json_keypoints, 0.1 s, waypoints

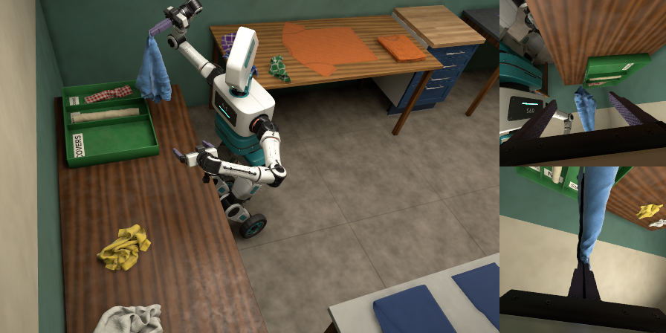R 369 -336 582, 95 13 -27, -13 99 0, 2. L 448 181 320, -11 -88 -47, 99 -12 0, 128. Base. Camera 1053 1254 1606, -45 -49 -74, -82 56 12
{"right": {"points": [254.6, -351.9, 614.5, 370.6, -347.0, 582.3, 367.7, -325.6, 582.4]}, "left": {"points": [460.7, 286.6, 376.0, 521.0, 172.2, 319.8, 374.2, 190.7, 319.4]}, "base": [0.0, 0.0, 0.000]}

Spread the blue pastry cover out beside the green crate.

{"right": {"points": [254.9, -350.7, 615.0, 370.6, -344.8, 582.4, 367.9, -325.0, 582.4]}, "left": {"points": [461.0, 286.9, 376.0, 520.8, 172.6, 319.3, 374.1, 191.6, 319.1]}, "base": [-4.8, -0.1, 0.124]}
